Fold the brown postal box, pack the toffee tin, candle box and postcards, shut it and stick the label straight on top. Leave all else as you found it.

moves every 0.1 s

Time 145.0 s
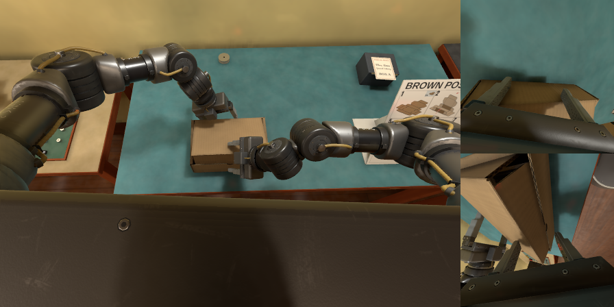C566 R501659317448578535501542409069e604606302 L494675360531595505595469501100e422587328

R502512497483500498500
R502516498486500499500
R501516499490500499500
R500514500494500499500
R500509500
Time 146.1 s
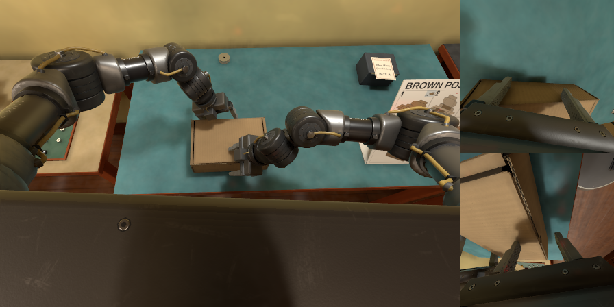C566 R502667316450585518502521402069e601604306 L494674360531595505595469501100e422587328

R500495500 L500490505
R503481500 L499480510500500500480
R516476500 L496466509
R532480500 L491459505501498500476
R547488499 L475465502504491500500
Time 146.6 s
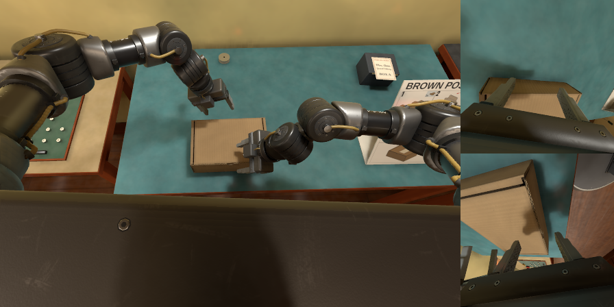C566 R510659316450585518501521402069e606599306 L491661363531595507595468503078e419580330

R554494499 L458481501506483499488e450492489
R558497499 L445492501508478499500
R556497500e551478468 L443497502508477498496
R556498499 L443500502508478498500
R557498499 L443500503508478498497
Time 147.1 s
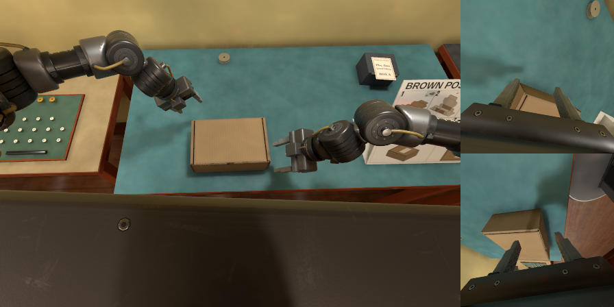C566 R539657316450585518502521402069e632589292 L465657364526591531587464533066e393579321

R559498500 L443499502508478499500
R557498500 L443499502508478499496
R549498500 L444499502508479499500
R539498500 L444500502508479498500
R522499500 L452499503507482498500
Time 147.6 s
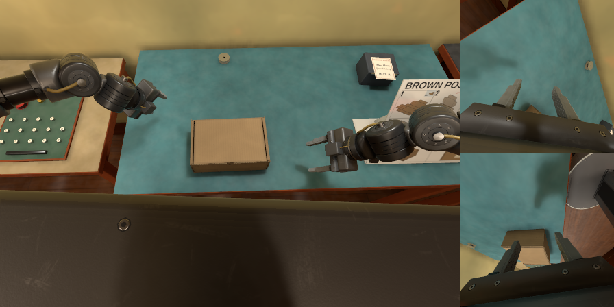C566 R563656316450585518502521402069e648578274 L436657366514585550569456557062e373580306

R510500500 L460500502505485499500e480496480
L478500501503491500500
L491500501501496500497
L500500500500499500497
L500500501500500500497
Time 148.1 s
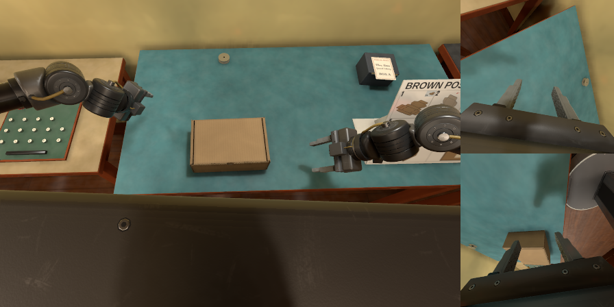C566 R564656316450585518502521402069e649577272 L428657366508583554562453563059e367579300

L500500500
hold
hold
hold
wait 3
R500500501
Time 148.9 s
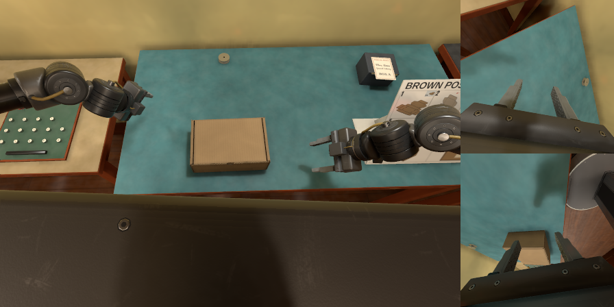C566 R564656316450585518502521402069e649577273 L428657366508583554562453562059e367579300

hold
hold
hold
hold
B502500495
B505500486
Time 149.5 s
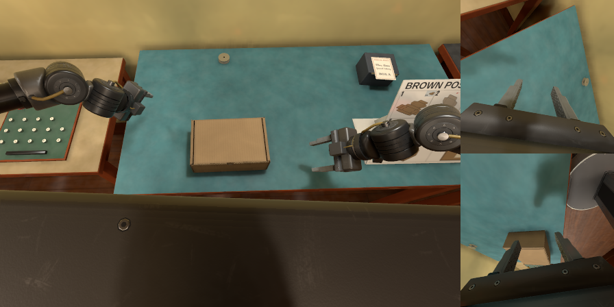C566 R564656316450585518502521402069e649577273 L428657366508583555562453562059e367579301

B509500475
L502500502 B513500465
R502501501 B517499455
L502500501 B520499445
B523499437
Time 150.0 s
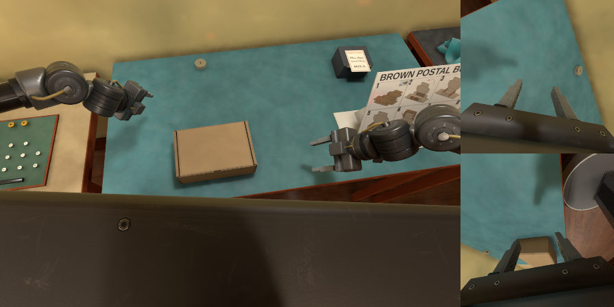C566 R564656316450585518502521402069e649577273 L429656366509583555562453562059e368579301

R501500499 L501500500 B526498432
L501500501 B528498426
B529498421
B531498419
B531498417
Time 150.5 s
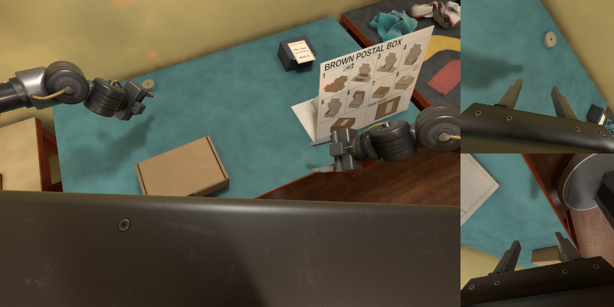C566 R564656315450585518502521402069e649577272 L429657366508583554562453562059e368579301

B532497415
B531497414
B531497417
B529498424
B528498428
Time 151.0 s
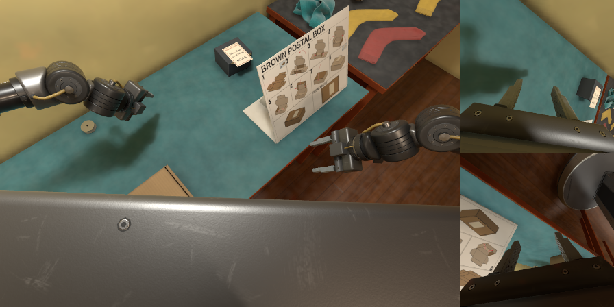C566 R564657315450585518502521402069e649577272 L429657366508584554562453562059e367579301

B525498433
B523498438
B519499449
B516499458
R499500500 L499499498 B512499466
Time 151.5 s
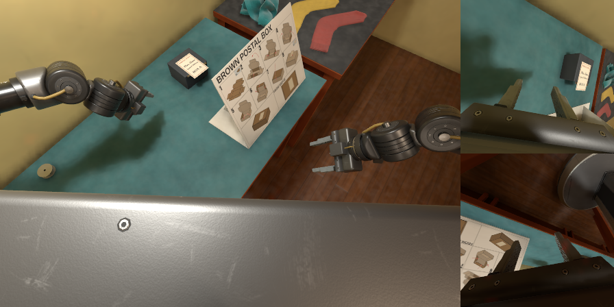C566 R564657315449585517502521402069e649577272 L428657366508584554562453563059e367579300

B509499474
B505499486
R499499499 L498500499
hold
hold
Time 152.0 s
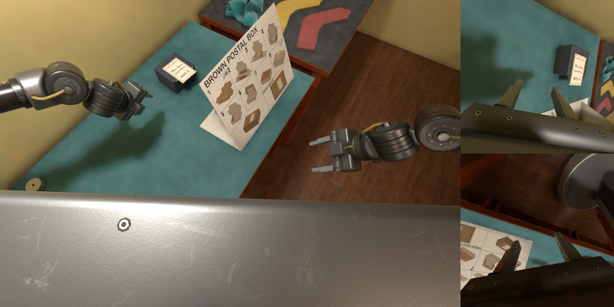C566 R564657316450585518502521402069e649577272 L428657366508583554562453562059e367579300

hold
hold
hold
L512499507505494495497 B500500500
L524498515511488490491
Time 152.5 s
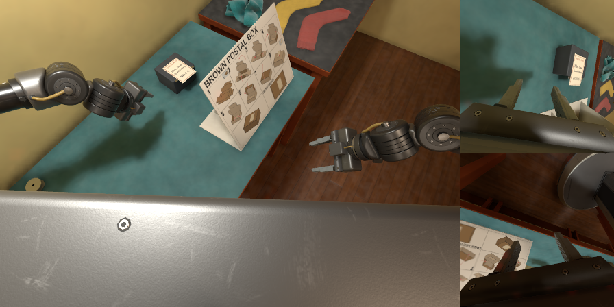C566 R564657316450585518502521402069e649577272 L429656367509582556560451563059e367580300

L536498522516482485500
L541497526519479483494
L542497525519478482500e531536507
L539497523518479484500e539530515
L535497522517480485496e547522524
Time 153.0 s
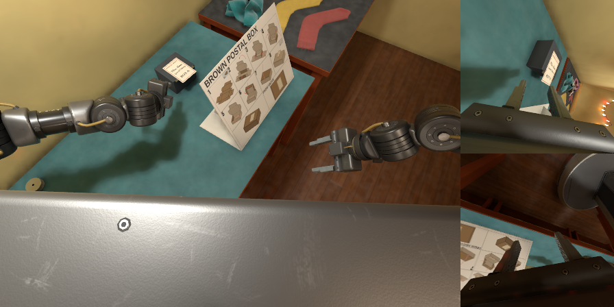C566 R564656316450585518502521402069e649577273 L449655379505560580521421558044e380595303

L531497519516482487500
L524497515513487490500
L514498508507493494500
hold
hold
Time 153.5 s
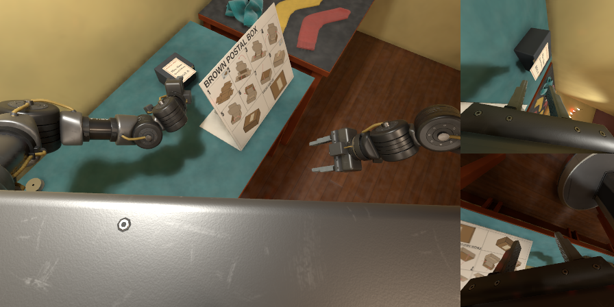C566 R564657316450585518502521402069e648577272 L458654385497546589498411546040e396601310

hold
L500508504506498499500
L501515509511495498500
L502520511514494497500
L501519513516493496500
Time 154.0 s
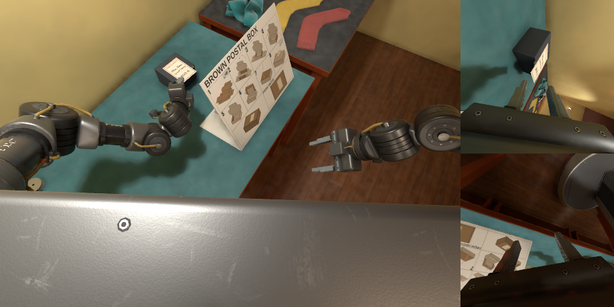C566 R564657316450585518502521402069e649577272 L458659388494536593494407535040e405606311

L500519513516493496500
L499516513515494496496
L499513514511496498500
L498509515506498500491
L498505517
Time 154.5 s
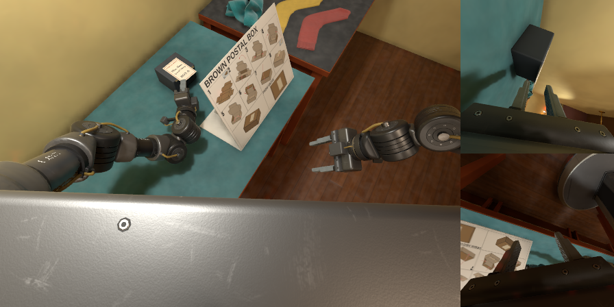C566 R564656316450585518502521402069e649577273 L458666395487515598487402514031e422617306

L497504518501500501495
L497503518
L497503517501500501500
L499501511500500501500
hold
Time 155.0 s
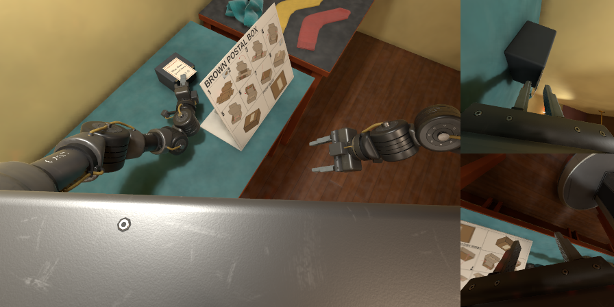C566 R564657316450585518502521402069e649577273 L457668403486513598489401512026e427617307

hold
hold
hold
L500500500500500500474
hold
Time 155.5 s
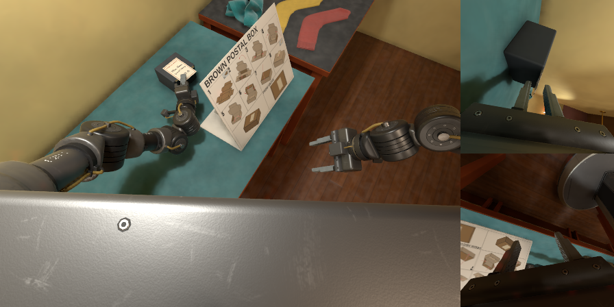C566 R564657316450585518502521402069e649577273 L457668403487514598489401512026e427617307

hold
hold
hold
hold
L502502497
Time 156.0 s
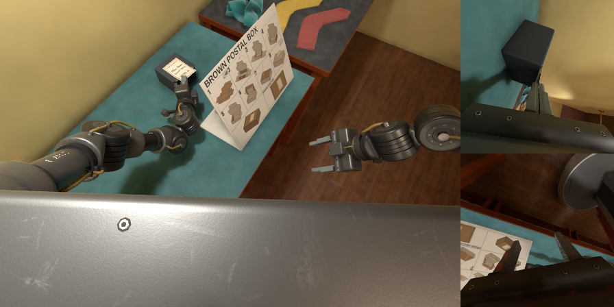C566 R564657316450585518502521402069e649577273 L457667404486513598489401511000e427617307

L506499494
L510495489e496496503
L514491483500501500500e496496504
L510485481501500501500
L507484484502500502500
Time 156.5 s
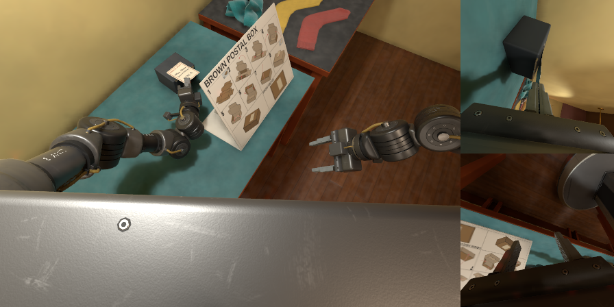C566 R564656316450585518502521402069e649577273 L461662398487512598490401511000e425615309

L504481487502500502500
L503477489502500502500
L501471489502500502500
L500469490502500502500e491495503
L495469486501503502500e478497497
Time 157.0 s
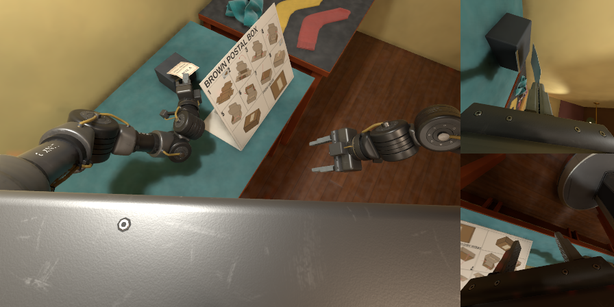C566 R564657316450585518502521402069e649577273 L462650391487510599494401509000e421612311

L489470480499507501500e459497491
L481472473498512500500e441494484
L477474467498515500500e430491475
L475474463498517500500e426487467
L476474462497517500500e426483460
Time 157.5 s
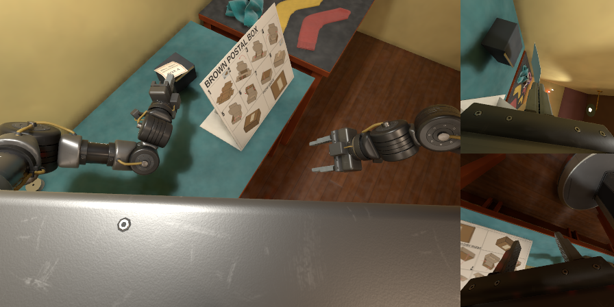C566 R564656316450585518502521402069e649577273 L453636376509514599497401515000e393608302

L478476465497516500500e434477463
L481479470498514500500
L487487479499511499500
L494493490
hold
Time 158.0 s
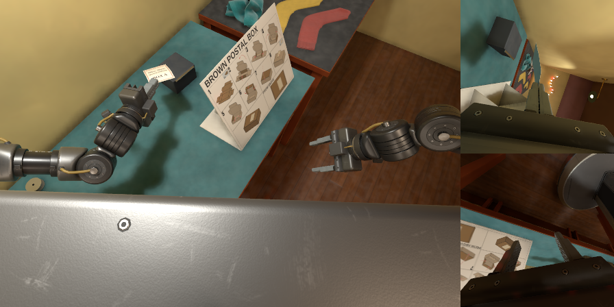C566 R564656316450585518502521402069e649577273 L446629366526517595499402518000e371598290

hold
hold
hold
hold
B499500502
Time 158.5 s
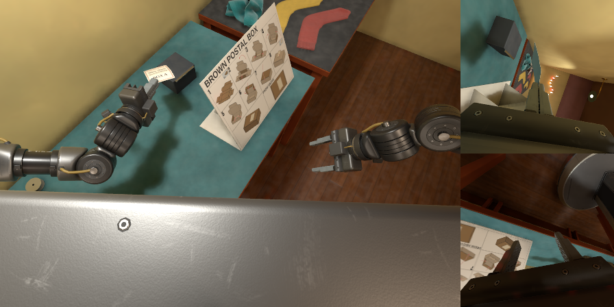C566 R564656316450585518502521402069e649577273 L446629366526517595499402518000e370597290

B496500509
B492500520
B488500532
R498499499 L498499498 B484499542
B480499551
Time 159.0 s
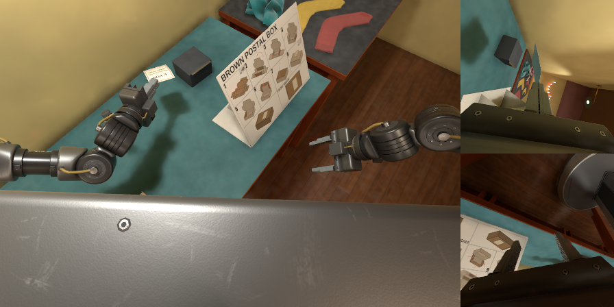C566 R564656316450585518502521402069e650577271 L446629366526517595499402518000e372597293

L498500499 B477499559
B474498566
B472498571
B470498576
L500499498 B468498580
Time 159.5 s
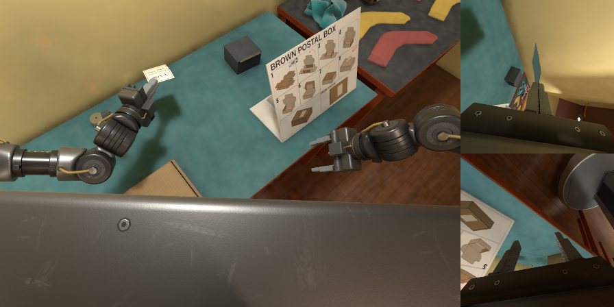C566 R564656316450585518502521402069e649577273 L446629365526517595499402518000e370597289

R499500500 B467497585
L499499499 B467497584
L499500500 B468497583
B469498579
R502500500 L502500500 B469498577
